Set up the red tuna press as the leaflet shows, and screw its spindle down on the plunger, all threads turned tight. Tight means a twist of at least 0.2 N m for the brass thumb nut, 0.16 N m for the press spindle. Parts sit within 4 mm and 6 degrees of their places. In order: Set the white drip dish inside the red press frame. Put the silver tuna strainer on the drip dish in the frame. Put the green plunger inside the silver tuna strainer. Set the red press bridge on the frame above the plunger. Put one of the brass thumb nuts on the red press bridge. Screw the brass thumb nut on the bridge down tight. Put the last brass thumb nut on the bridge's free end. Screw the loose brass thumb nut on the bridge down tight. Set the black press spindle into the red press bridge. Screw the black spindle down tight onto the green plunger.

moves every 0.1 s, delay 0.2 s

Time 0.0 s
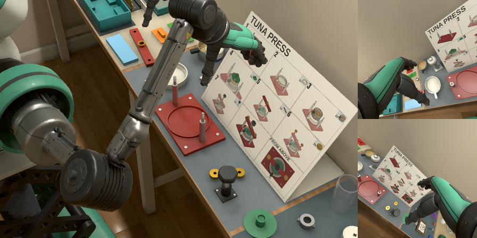C548 R524667437501600501580499560096t515488623i521606624m504606625r487607622l472604602e465673372 L490693519499600500420499439096t515512623i521394624m504394625r487393622l472396602e409666560

hold
Lt500501499i500498499
Lt500508497i500491496m500495498r500498499
Lt499515492i500484491m500490494r500492495l499495497
Lt501520487i500479485m500482487r500483489l499489492
Lt501516487i500484488m500482486r500482487l498483485
Lt499509491i500490490r500489491l499487488
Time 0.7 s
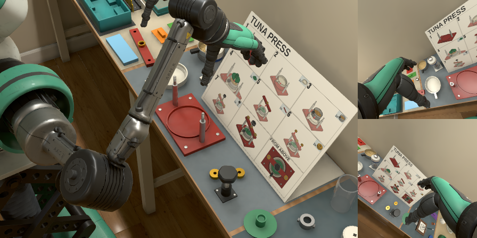C548 R524667437501600501580499560096t515488623i521606624m504606625r487607622l472604602e465673372 L490693519499600500421499439096t515523618i521384620m504386621r487388618l471393600e409666560

Lt499505495m500494495r500493494
Lt500501498r500495496l499496495
Lt500499501i500502501m500500501r500499500l500499499
L500507503500501500500t500493506i500509507m500506506r500507506l502504504
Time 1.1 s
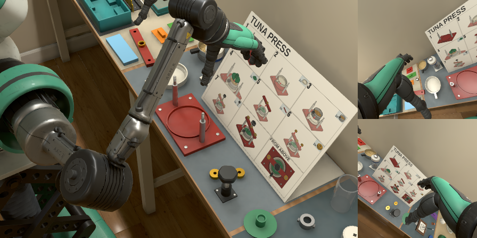C548 R524667437501600501580499560096t515488623i521606624m504606625r487607622l472604602e465673372 L490693519499600500421499439096t515536607i521370608m504370609r487372606l470378587e409666560

L501518508500503500500t500488510i500512510m500512510r500512509l502509509
L502532515500510500500t500494505i500503501m500502500r500506504l501504505
L503546521500519500500t500489506i500506502m500503500r500504503l501503504
L503555522500524500500t500501499i500503502m500504503r500502502e480533530
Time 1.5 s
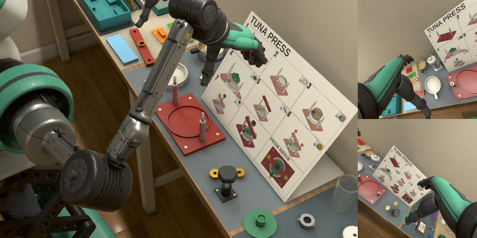C548 R525667437501600501580499560096t515488623i521606624m504606625r487607622l472604602e465673372 L491699521499600500418499442096t515528614i521379615m504378616r487379612l471383592e407671564

R499499501 L503557520500525499500i500501502m500503503e478533527
L502554516500524499500t500503498i500501501m500503503
L502552512500522500500t500499501i500501501
L502550510500520500500t500495503i500503502m500502501
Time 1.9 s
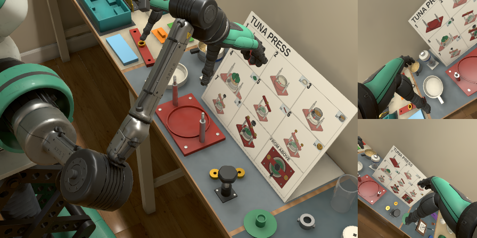C548 R524667438501600501580499560096t515488623i521606624m504606625r487607622l472604602e465673372 L492722530499600500404500474096t515526615i521382616m504380617r487381615l472386595e399685575

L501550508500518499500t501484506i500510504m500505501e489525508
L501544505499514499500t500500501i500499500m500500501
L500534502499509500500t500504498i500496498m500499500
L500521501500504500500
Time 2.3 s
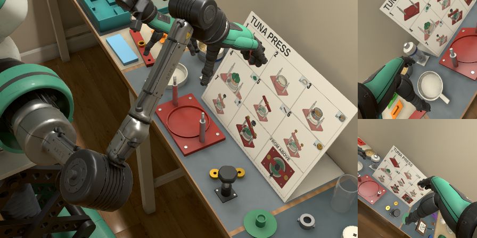C548 R524667438500600501580499560096t515488623i521606624m504606625r487607622l472604602e465673372 L493744534500600500400500502096t515517619i521388620m504384618r487382615l472386595e395696578

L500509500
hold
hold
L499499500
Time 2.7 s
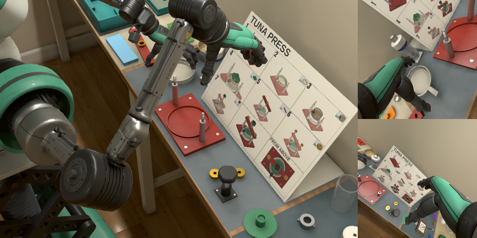C548 R524667438501600501580499560096t515488623i521606624m504606625r487607622l472604602e465673372 L493751534500600500400500508096t515523616i521383617m504383618r487382615l472386595e394699578

L495500499500496500500
L491501498500490500500
L488503497500485500500
L488503497500483500500
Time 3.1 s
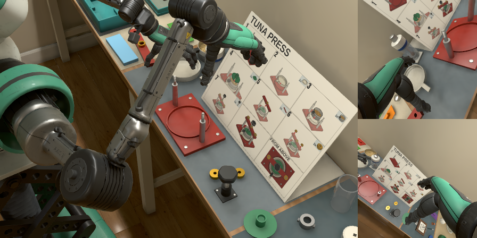C548 R524667438500600501580499560096t515488623i521606624m504606625r487607622l472604602e465673372 L491752534500600500400500504096t515523616i521382617m504383618r487382615l472386595e394699579

L489504497500482500500
L491505498500483500500e503500498
L493505498500486500500
L493506497500489500500
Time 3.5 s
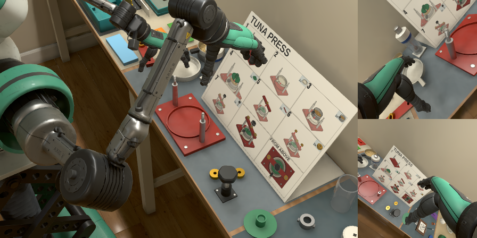C548 R524667438500600501580499560096t515488623i521606624m504606625r487607622l472604602e465673372 L487753533500600500402500479096t515523616i521382617m504383618r487382615l472386595e394700579

L492512497500492500500
L491517496500496500500
L488513493
L486506491
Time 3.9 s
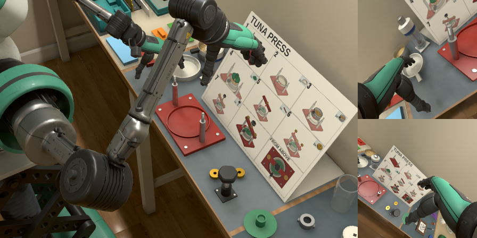C548 R524667437500600501580499560096t515488623i521606624m504606625r487607622l472604602e465673372 L483757531501600500407501464096t515523616i521382617m504383618r487382615l472386595e394703578

L484501490
L483501489e497498502
L483500489
L483500490
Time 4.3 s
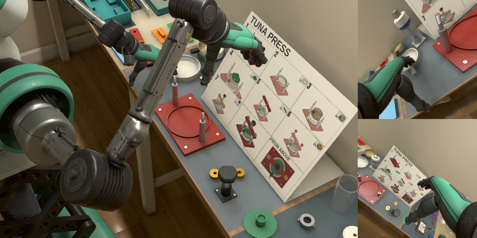C548 R524667438500600501580499560096t515488623i521606624m504606625r487607622l472604602e465673372 L477760528501600500407501464096t515523616i521382617m504383618r487382615l472386595e392704579

L484500490i500501501
L486499491
L494491496i501502501
L503483502500501501500
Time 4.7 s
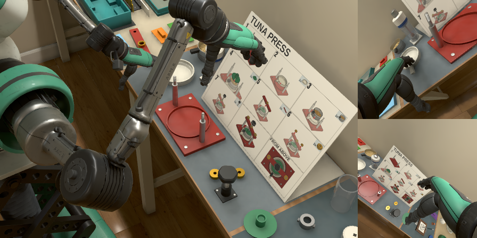C548 R524667438500600501580499560096t515488623i521606624m504606625r487607622l472604602e465673372 L470760523501600500407501464096t515523616i521381617m504383618r487382615l472386595e391704580

L511480506500506501500
L517483510500511500500i500499500
L524489515500515500500e496490503
L529495518500518500500e498492502
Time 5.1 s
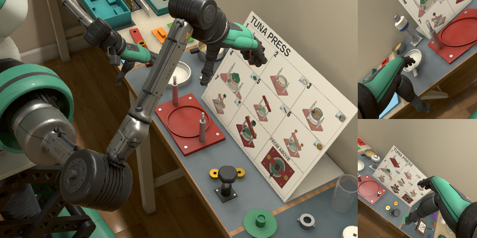C548 R524667437501600501580499560096t515488623i521606624m504606625r487607622l472604602e465673372 L473753524500600500405500469096t515523616i522383617m504383618r487382615l472386595e390701581

L532497519500519499500e501496500
L532498519500518499500e505499498
L527498517500514499500e507500496
L520499512500509499500e506500496
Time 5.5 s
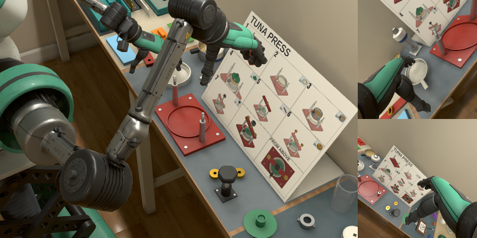C548 R524667438501600501580499560096t515488623i521606624m504606625r487607622l472604602e465673372 L485751532500600500400500495096t515523616i522382617m504383618r487382615l472386595e391698580

L511499506
hold
hold
hold
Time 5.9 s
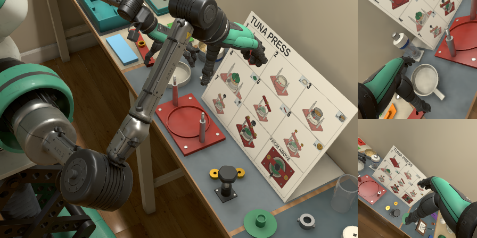C548 R524667438501600501580499560096t515488623i521606624m504606625r487607622l472604602e465673372 L492751536500600500400500507096t515523616i522382617m504383618r487382615l472386595e393698579

L501503499500504500500
L503507498500509500500
L504509498500512500500
L504510498500512500500
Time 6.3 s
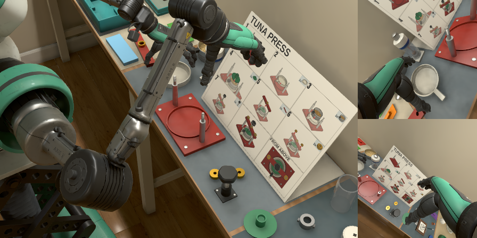C548 R524667438501600501580499560096t515488623i521606624m504606625r487607622l472604602e465673372 L493752536500600500401500511096t515523616i522382617m504383618r487382615l472386595e393699579

L503514499500507500500
L502517499
L500512500
hold
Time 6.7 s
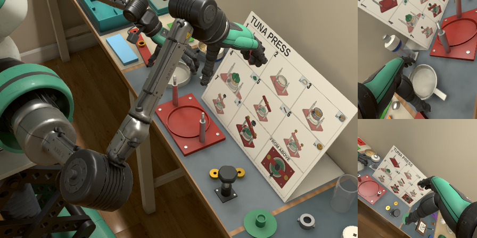C548 R524667438501600501580499560096t515488623i521606624m504606625r487607622l472604602e465673372 L494758535500600500403500524096t515523616i522382617m504383618r487382615l472386595e394702578

hold
hold
Lt500495503i500508504m500505503r500506504l499505504
L500499500500499500500t500490506i500513507m500510506r500511507l500510508
Lt500490506i500513506m500511506r500512506l500511507
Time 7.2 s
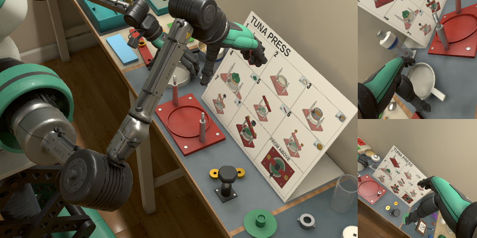C548 R524667438501600501580499560096t515488623i521606624m504606625r487607622l472604602e465673372 L494760535500600500403500524096t515523616i522383618m504383618r487382615l472386595e394703578

Lt500493504i500511504m500511504r500513503
Lt500497502i500498499m500511502r500510501l500506503
Lt500491503i499501501m500498500r500501500l500499500
L500501500t500475505i499508502m500500499
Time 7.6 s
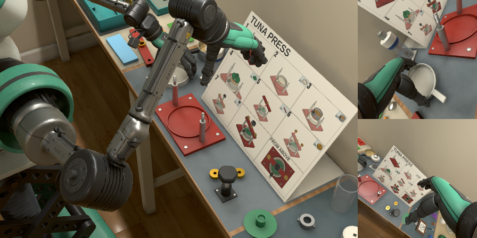C548 R524667437501600501580499560096t515488623i521606624m504606625r487607622l472604602e465673372 L494759535500600500403500523096t515516621i522394624m504395625r488398622l472398603e394703578

Lt500462504i499518504m500505500l500498499
Lt501462503i499520504m500510501
Lt501461504i499525506m500516502r500506501l500502501
L501500500t501461504i499526506r500507501l500503502
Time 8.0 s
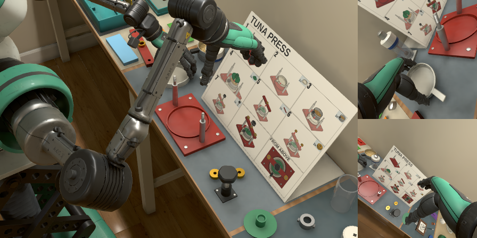C548 R524667438501600501580499560096t515488623i521606624m504606625r487607622l472604602e465673372 L494759535500600500403500523096t515511623i521392623m504392624r487396621l472398603e394703578

L500498500m501515502
L499489500i499524505m501513502
L499476500
L497458499501496500500e498478504
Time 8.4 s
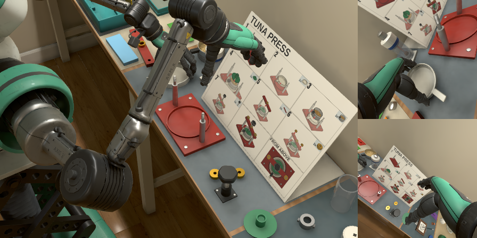C548 R525667438500600501580499560096t515488623i521606624m504606625r487607622l472604602e465673372 L494758535500600500403500523096t515512623i521393624m504394625r487399622l472401605e394702578

L492445499500491500500e496471505
L484441499500487500500e491470507
L474443499500485500500e486472508
L463453499500485500500e479476510
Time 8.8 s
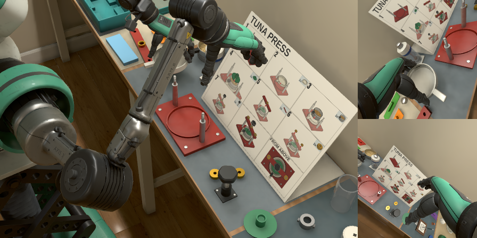C548 R525667437500600501580499560096t515488623i521606624m504606625r487607622l472604602e465673372 L491737535500600500401500511096t515512623i521393624m504394625r487399622l472401605e392692580

L457464499500487500500
L460479499500491501500
L470490499
L484497499500499501500
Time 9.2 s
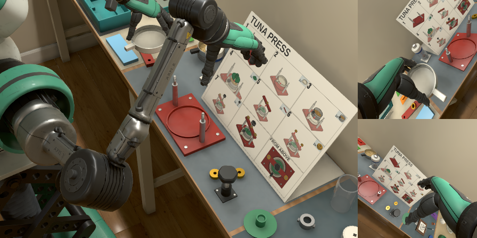C548 R524667438501600501580499560096t515488623i521606624m504606625r487607622l472604602e465673372 L475721535501600500400501493096t515512623i521393624m504394625r487399622l472401605e382684585

L495500500
Lt499460504m501513501r501505501
hold
hold
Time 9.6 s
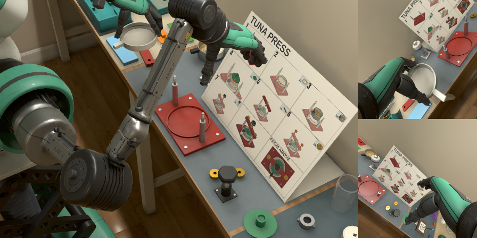C548 R525667438500600501580499560096t515488623i521606624m504606625r487607622l472604602e465673372 L471721535500600500400500492096t515512623i521393624m504394625r487399622l472401605e379684586

B500493496
B501482489
B502469482
B502459476
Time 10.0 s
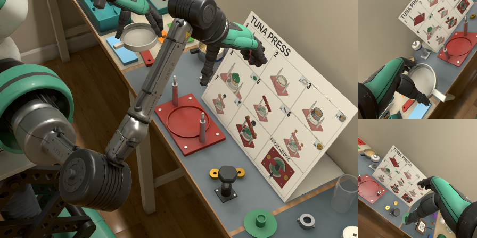C548 R525666435501600500581499559096t515488623i521606624m504606625r487607622l472604602e465673368 L472721532501600500400501493096t515513623i521393624m504394625r487399622l472401605e383684583

B502451471
B502448469
B502450470
B502455473
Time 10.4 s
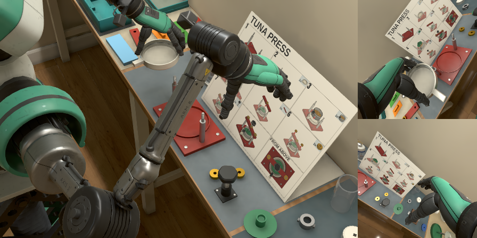C548 R536668405500600500585499552096t515488623i521606624m504606625r487607622l472604602e470673346 L491721507500600500400500501096t515512623i521393624m504394625r487399622l472401605e405684567

B501462477
B501472483
B501485491
hold
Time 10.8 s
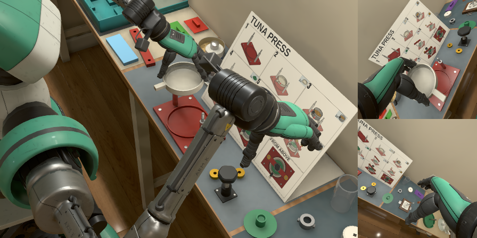C548 R542668381500600501589499546096t515488623i521606624m504606625r487607622l472604602e471673327 L504721486500600501400500508096t515512623i521393624m504394625r487399622l472401605e423684552

hold
hold
hold
hold
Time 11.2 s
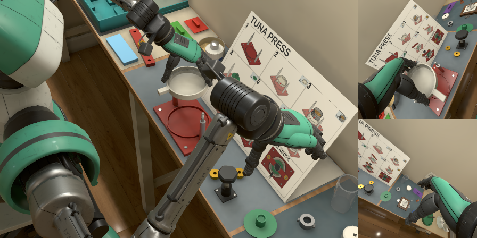C548 R541667381501600500589499546096t515488623i521606624m504606625r487607622l472604602e472673326 L504721486500600500400500508096t515513623i521393624m504394625r487399622l472401605e424684551

Lt501461504
hold
hold
hold
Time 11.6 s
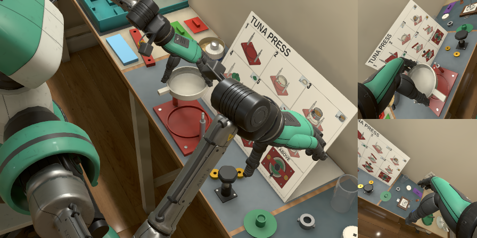C548 R542667380501600501589499546096t515488623i521606624m504606625r487607622l472604602e472673326 L505721485500600500400500509096t515513623i521393624m504394625r487399622l472401605e424684551

hold
L500509499
L500521500
L500534500
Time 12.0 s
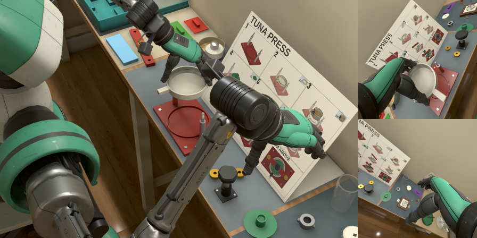C548 R542667380501600500589499546096t515488623i521606624m504606625r487607622l472604602e472673326 L505722485500600500400500509096t515513623i521393624m504394625r487399622l472401605e424684551

L500543501
L500548500e499519501
L500546500e500518500
L500536500e500515500
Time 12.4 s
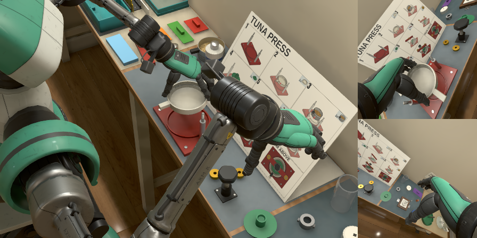C548 R542667381501600500589499546096t515488623i521606624m504606625r487607622l472604602e472673326 L505740485500600500400500508096t515513623i521393624m504394625r487399622l472401605e423692551

L499525500e499512500
L500511500e500505499
hold
L499500499
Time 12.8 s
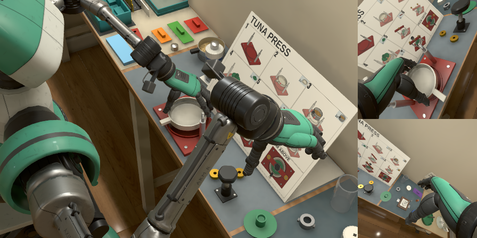C548 R542667380501600500589499546096t515488623i521606624m504606625r487607622l472604602e472673326 L505751485500600501400500509096t515513623i521393624m504394625r487399622l472401605e423697551

hold
L500500500
L501501500
L501503499
